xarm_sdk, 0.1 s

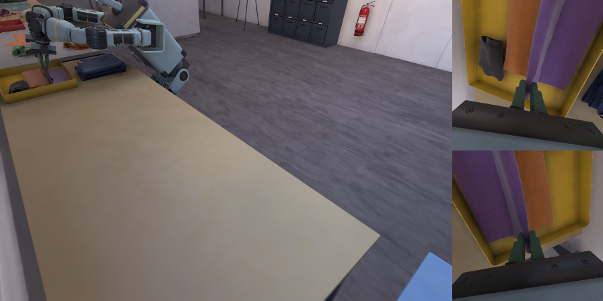R 655 -126 114, 30 0 -95, 95 -1 30, 11. L 656 118 115, 29 0 -96, -96 0 -29, 11. Base. Camera 732 1857 626, -49 -62 -61, -79 61 0
right.set_servo_cartesian([655.1, -126.1, 113.7, 162.5, -0.1, 89.3])
right.set_gripper_position(85)
left.set_servo_cartesian([656.0, 117.9, 115.1, -163.2, 0.2, -89.7])
left.set_gripper_position(84)
base.move(0.0, 0.0, 0.0)

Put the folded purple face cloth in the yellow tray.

right.set_servo_cartesian([663.4, -126.3, 107.4, 162.1, -0.2, 89.3])
right.set_gripper_position(45)
left.set_servo_cartesian([664.5, 117.4, 108.7, -162.7, 0.3, -89.7])
left.set_gripper_position(42)
base.move(0.0, -0.1, 0.0)
